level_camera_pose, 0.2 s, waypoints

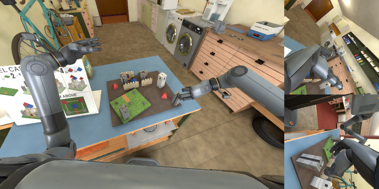R 247 436 356, -42 70 57, -80 0 -59, 57, tips 17 10 123, 27 84 124, 6 83 124, -13 40 67. L -211 195 436, 98 -3 21, 21 -15 -97, 96, tips 17 13 122, 29 -106 123, 6 -107 125, -18 -107 121. Base. Head 3 52. Camera 590, 0 78 62, 100 0 0
R562609339458570557420500441057t500500500i500500500m500500500r500500500 L447549359598497521521485403096t500500500i500500500m500500500r500500500 B500500500 E500500

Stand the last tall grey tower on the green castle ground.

R564613341454562563419500441057
